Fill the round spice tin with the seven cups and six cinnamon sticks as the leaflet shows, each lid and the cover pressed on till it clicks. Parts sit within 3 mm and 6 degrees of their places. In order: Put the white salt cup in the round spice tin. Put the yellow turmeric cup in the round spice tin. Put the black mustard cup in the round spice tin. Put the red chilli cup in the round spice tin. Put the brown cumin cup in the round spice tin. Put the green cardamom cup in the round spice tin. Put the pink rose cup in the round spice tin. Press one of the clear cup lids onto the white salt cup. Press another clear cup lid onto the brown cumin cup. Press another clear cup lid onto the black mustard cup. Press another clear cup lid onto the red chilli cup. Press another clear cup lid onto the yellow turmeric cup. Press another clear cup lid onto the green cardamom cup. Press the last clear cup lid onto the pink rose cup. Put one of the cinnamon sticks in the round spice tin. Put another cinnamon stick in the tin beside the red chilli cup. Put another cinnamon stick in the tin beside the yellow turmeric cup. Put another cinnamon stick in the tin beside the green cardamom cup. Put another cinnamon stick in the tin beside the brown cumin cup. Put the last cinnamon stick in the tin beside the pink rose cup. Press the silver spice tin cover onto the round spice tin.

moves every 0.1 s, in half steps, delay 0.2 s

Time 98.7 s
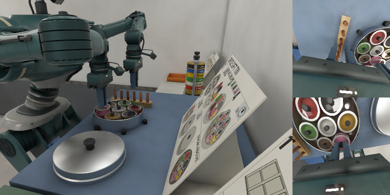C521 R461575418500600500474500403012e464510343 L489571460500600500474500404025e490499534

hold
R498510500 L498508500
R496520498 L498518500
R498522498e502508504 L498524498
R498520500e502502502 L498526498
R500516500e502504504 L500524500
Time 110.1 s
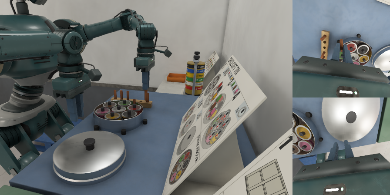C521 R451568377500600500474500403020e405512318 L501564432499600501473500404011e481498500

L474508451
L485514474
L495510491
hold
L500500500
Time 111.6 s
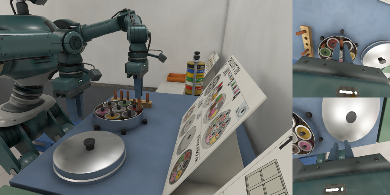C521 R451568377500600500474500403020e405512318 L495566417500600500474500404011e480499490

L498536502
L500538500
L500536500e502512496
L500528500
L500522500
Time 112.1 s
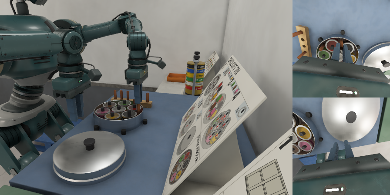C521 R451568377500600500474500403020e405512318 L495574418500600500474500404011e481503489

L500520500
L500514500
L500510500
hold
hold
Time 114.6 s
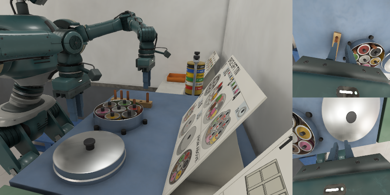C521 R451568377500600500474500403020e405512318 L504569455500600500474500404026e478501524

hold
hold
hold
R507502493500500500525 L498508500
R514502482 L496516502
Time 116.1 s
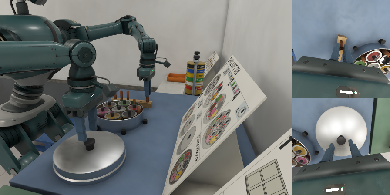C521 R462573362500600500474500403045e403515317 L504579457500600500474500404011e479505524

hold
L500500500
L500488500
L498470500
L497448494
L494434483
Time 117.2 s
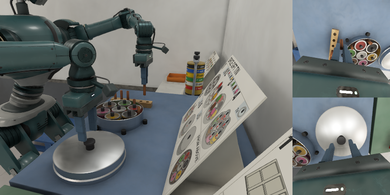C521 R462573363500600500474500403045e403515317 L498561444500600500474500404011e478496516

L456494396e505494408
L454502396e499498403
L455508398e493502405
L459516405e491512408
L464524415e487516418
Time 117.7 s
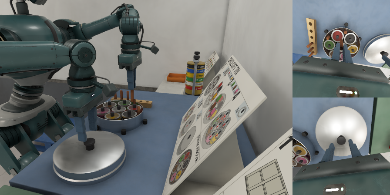C521 R462573363500600500474500403045e403515317 L487560417500600501474501404011e479494490

L478528445
L489526473
L497516492
L498506498
hold
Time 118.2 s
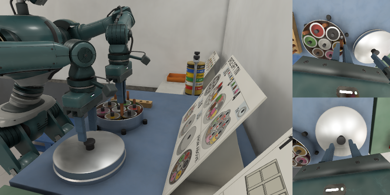C521 R462573363500600500474500403045e403515317 L481566403500600500474500404011e477498477

hold
L500510500
L500524498
L500534498
L500538498
L500534500
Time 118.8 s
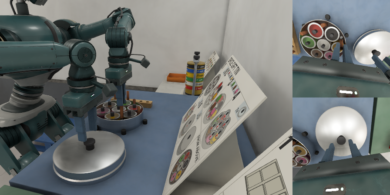C521 R462573363500600500474500403045e403515317 L481569403500600500474500404011e477500476

L500528500
L500524500
L500520500
L500514500
L500510500
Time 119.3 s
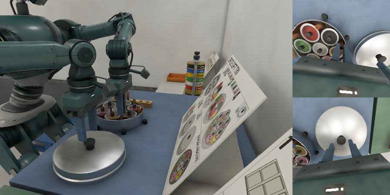C521 R462573363500600500474500403045e403515317 L481577403500600500474500404011e478504475

hold
hold
L500502500500498500510
L500502500500498500508
hold
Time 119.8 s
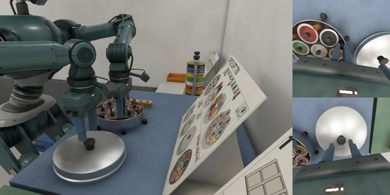C521 R462573363500600500474500403045e403515317 L481579403500600500474500404011e478505475

hold
L500496500e498492498
L500484500e498486502
L502470502e497480506
L505456511
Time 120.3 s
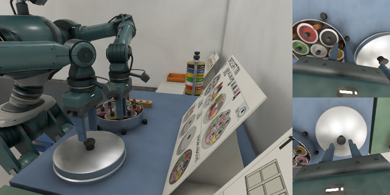C521 R462573363500600500474500403045e403515317 L481579403500600500474500403019e478504475

L509446525
L516456550
L525472575500500500507
L527488596e511484592
L524496605e506488601
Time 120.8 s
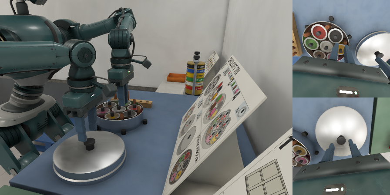C521 R462573362500600500474500403045e403515317 L484567411500600500474500403019e479498487

R500500500 L511500610e500492607
L499500613e491496610
L487500611e483496609
L479502610e476500606
L476506602e470504599
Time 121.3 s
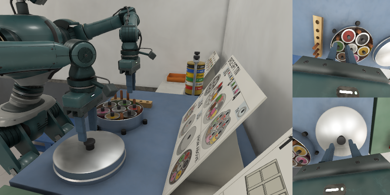C521 R462573363500600500474500403045e403515317 L487566440500600500474500403026e478495516

L476514588502500502500e470510583
L483520558
L491522529
L497514510
hold
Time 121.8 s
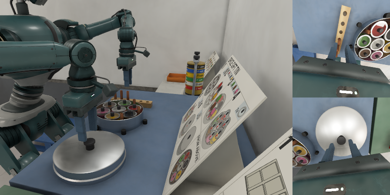C521 R462573363500600500474500403045e403515317 L481570462500600500474500403026e472498535

hold
L498508500
L498518500
L498524500
L500524500
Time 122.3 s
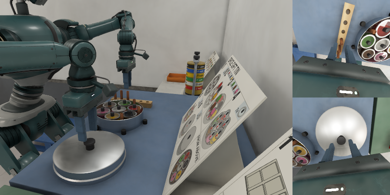C521 R462573362500600500474500403045e403515317 L481573463500600500474500403026e473499535

L500524500
L500522498
L500516498
L500510500500500500475
hold
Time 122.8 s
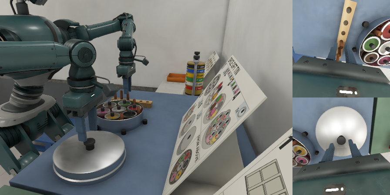C521 R462573363500600500474500403045e403515317 L481579462500600500474500403026e474502534

L500502500
L500502500
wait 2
L500500500
L500486500
L500468500
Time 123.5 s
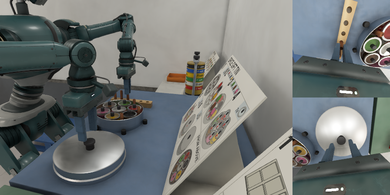C521 R462573363500600500474500403045e403515317 L481579463500600501474500403011e474502534

L497446494
L492432483e493462491
L480440463
L470458444
L462482429
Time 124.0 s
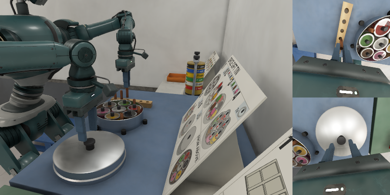C521 R462573363500600500474500403045e403515317 L480567460500600500474500403011e473495531

L459500423
L469512440e516492435
L484516468e506494462
L493512487e504500486
hold
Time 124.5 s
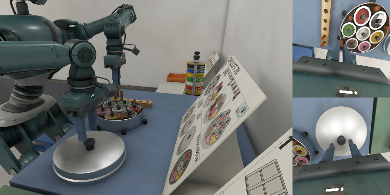C521 R462573362500600500474500403045e403515317 L471565443500600501474501403011e477491514

hold
hold
L502512500
L502524500
L502534498
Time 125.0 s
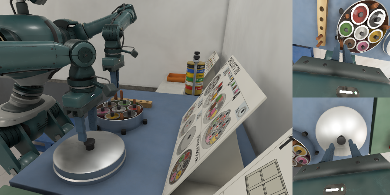C521 R462573363500600500474500403045e403515317 L470566442500600500474500403011e478492514

L500538500
L500536500
L498530500
L500524500
L500520500
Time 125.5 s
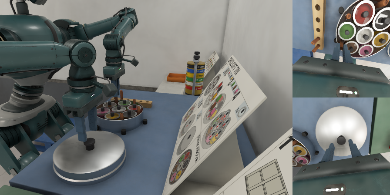C521 R462573363500600500474500403045e403515317 L470576442500600500474500403011e480497512

L500514500
L500508500
L500504500
L500502500
hold
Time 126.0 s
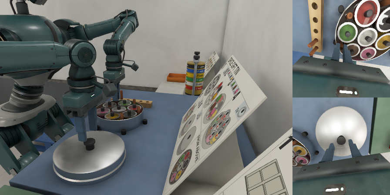C521 R462573362500600500474500403045e403515317 L470579442500600500474500403011e480499512

hold
L500502500500500500510
L500502500500500500508
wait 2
L500492500
L500480500
L502470504
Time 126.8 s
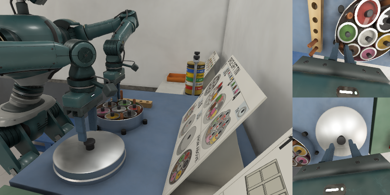C521 R462573363500600500474500403045e403515317 L470579442500600500474500403019e480499512

L502464514
L506464537e483478544
L509470563e476484572
L511480580500500500507e472498587
L510492584e468506589
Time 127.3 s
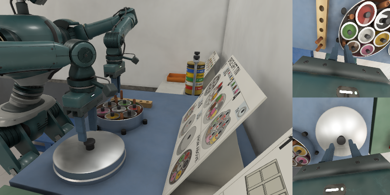C521 R462573362500600500474500403045e403515317 L471571447500600500474500403019e476494522

L508502567
L505510541
L504512521
hold
hold
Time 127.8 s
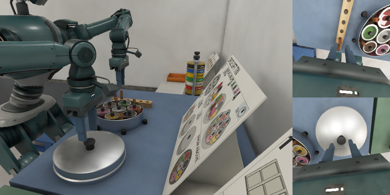C521 R462573363500600500474500403045e403515317 L473570464500600500474500403026e471497537

hold
L500508498
L498516498
L498524498
L498526500
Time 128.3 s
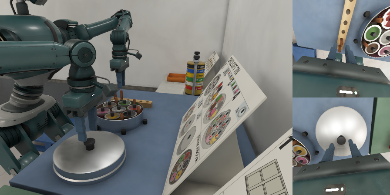C521 R462573362500600500474500403045e403515317 L473573465500600500474500403026e471498537

L500526500
L500522500
L500516498
L500508500500500500475
L500504500
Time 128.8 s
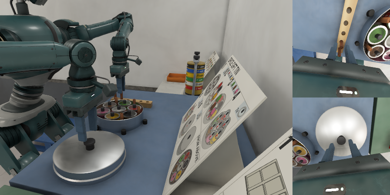C521 R462573363500600500474500403045e403515317 L473579464500600500474500403026e473501535

hold
L500502500
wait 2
L500500500
L500488500
L500472500
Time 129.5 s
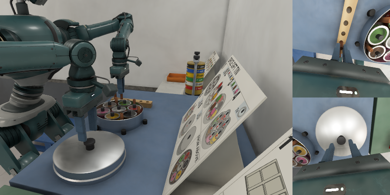C521 R462573363500600500474500403045e403515317 L473579464500600501474501403011e473501535

L498448496
L493432487e490464497
L487432470e497456477
L479444453
L469460434
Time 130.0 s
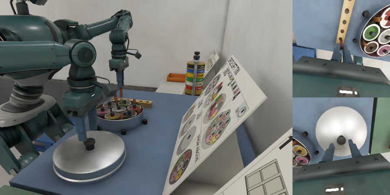C521 R462573363500600500474500403045e403515317 L472567462500600500474500403011e471494534

L461476417
L457492406
L457504404e515482391
L460516413e510490398
L466524426e506500414
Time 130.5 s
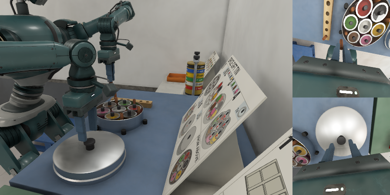C521 R462573362500600500474500403045e403515317 L463559441500600501474501403011e476487510

L477528451
L490526479
L497514494
hold
hold
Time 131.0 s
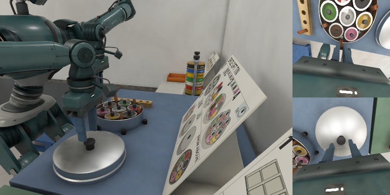C521 R462573362500600500474500403045e403515317 L456565428500600500474500403011e477488496

L500514500
L500526498
L500534498
L500536498
L498534500
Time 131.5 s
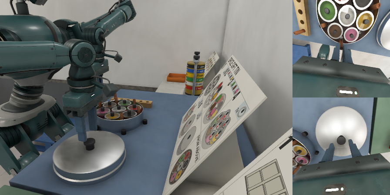C521 R462573363500600500474500403045e403515317 L456569427500600500474500403011e478490494

L500530500
L500524500
L500520500
L500514500
L500508500
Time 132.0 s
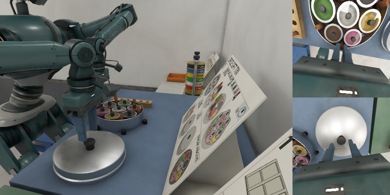C521 R462573362500600500474500403045e403515317 L456577427500600500474500403011e479494492

L500504500
hold
hold
L500502500500500502510
L500502500500500500508
L500500500500500500500
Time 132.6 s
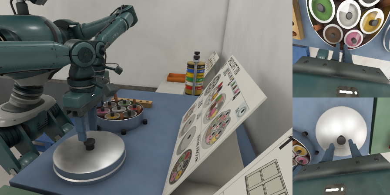C521 R462573363500600500474500403045e403515317 L456579427500600500474500403011e479495492

hold
L500492500
L500480500
L503470508e494478515
L506466521
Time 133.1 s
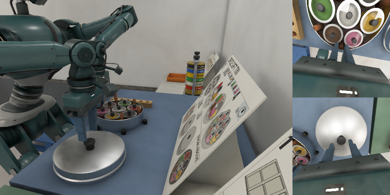C521 R462573363500600500474500403045e403515317 L456578427500600500474500403019e479494493

L511468546
L520474575
L523482595500500500507
L524488605
L524494605e470506619
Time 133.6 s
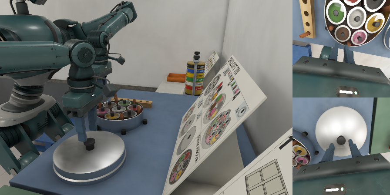C521 R462573362500600500474500403045e403515317 L459570439500600500474500403019e477490511

L525500600e463510612
L521506581
L514510552
L507512527
L503506510
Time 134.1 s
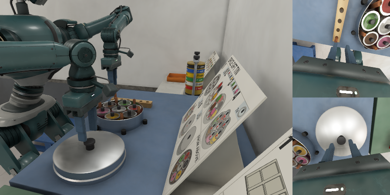C521 R462573363500600500474500403045e403515317 L465569463500600499474499403026e470493535

hold
hold
hold
L500508498
L498516496
L498524498
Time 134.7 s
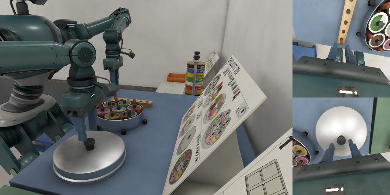C521 R462573362500600500474500403045e403515317 L466571467500600500474500403026e469495538

L500526500
L500524500
L500522500
L500516500
L500508500498500500475
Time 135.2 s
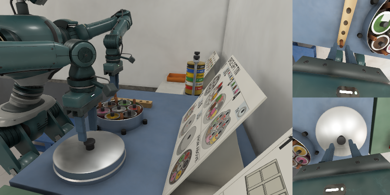C521 R462573363500600500474500403045e403515317 L466577466500600500474500403026e471498537

L500504498
L500504500500500500500
L500502500
hold
hold
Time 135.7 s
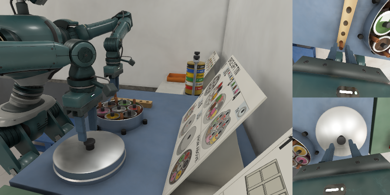C521 R462573363500600500474500403045e403515317 L466579466500600500474500403023e472499537

L500496500
L500484500
L500470500
L499450492e490470499
L498436482e491460487
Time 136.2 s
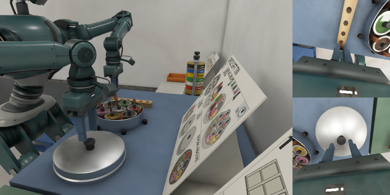C521 R462573363500600500474500403045e403515317 L466577466500600500474500403011e471497537

L499438460
L497448435
L494462413
L492474396500500500500
L493486388e518478383
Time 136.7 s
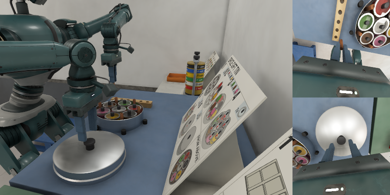C521 R462573363500600500474500403045e403515317 L465562455500600500474500403011e473488525

L493494386
L493502386
L493508388
L494516395e496514395
L495522407e491516406
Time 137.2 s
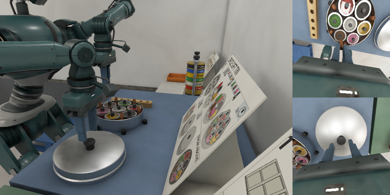C521 R462573363500600500474500403045e403515317 L463559425499600501474500403011e476486493

L497528437
L500528468
L501516490
hold
hold
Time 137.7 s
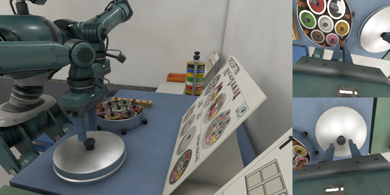C521 R462573363500600500474500403045e403515317 L461565408500600500474500403011e475490478

L502500500
R500504500 L502502500
R502518498 L500514500
R502532498 L500526500
R502532498 L500534498
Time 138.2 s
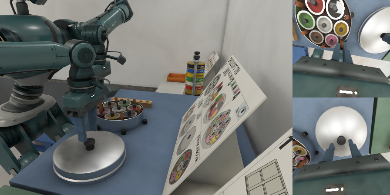C521 R462574362500600500474500403045e403515317 L461567408500600500474500403011e475490478

R500526500 L500536500
R502516500 L498534500
R500508500500500500460 L500530500
R500504500500500500460 L500524500
R500504500500500500460 L500520500
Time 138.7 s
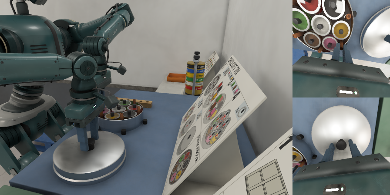C521 R463580362500600500474500403045e404518317 L461576408500600500474500403011e476495476

R500502500500500500464 L500514500
L500510500
hold
L500502500
hold
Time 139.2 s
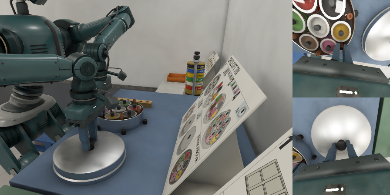C521 R463580362500600500474500403031e404518317 L461579408500600500474500403011e476497476

hold
L500500500500500500510
L500500500500500500508e496492498
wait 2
L500494500
L500482500
